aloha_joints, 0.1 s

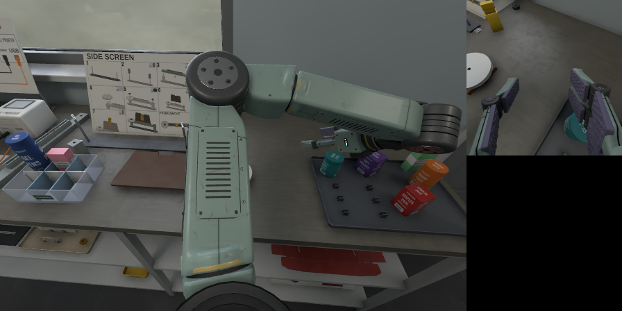R joints -11 116 90 114 105 113 -126, 678 -233 147, 66 40 -63, 51 -86 -1, 68. Torso joints 556. Base. Head 0 44. Camera 238 0 510, 72 0 -69, 0 -100 0
[-0.188, 2.029, 1.572, 1.986, 1.827, 1.972, -2.201, 0.56, 0.556, 0.000, 0.000, 0.000, 0.001, 0.766]

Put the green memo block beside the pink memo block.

[-0.051, 2.021, 1.615, 1.891, 1.866, 1.945, -2.156, 0.56, 0.556, 0.000, 0.000, 0.000, 0.001, 0.766]
